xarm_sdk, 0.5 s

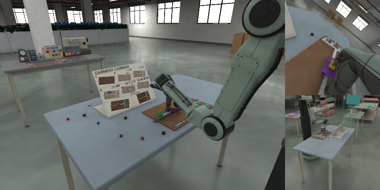R 527 -117 883, 2 -6 -100, 10 -99 6, 28, tips 22 23 129, 23 88 126, 7 52 89, -13 48 80. Base. Camera -140 573 1387, 76 -52 -40, -56 -83 0
arm.set_servo_cartesian([527.3, -117.1, 883.1, 176.3, -1.0, 5.7])
arm.set_gripper_position(206)
arm.move_thumb(21.7, 22.9, 128.8)
arm.move_index(22.6, 87.9, 126.1)
arm.move_middle(7.4, 52.0, 89.0)
arm.move_ring(-13.3, 48.3, 79.6)
base.move(0.0, 0.0, 0.0)

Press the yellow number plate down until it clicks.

arm.set_servo_cartesian([532.4, -104.2, 903.3, 177.7, -0.1, 7.5])
arm.set_gripper_position(138)
arm.move_thumb(21.8, 29.2, 128.8)
arm.move_index(22.2, 83.3, 130.1)
arm.move_middle(7.9, 52.3, 88.6)
arm.move_ring(-13.3, 48.3, 78.9)
base.move(0.2, 0.0, 0.0)
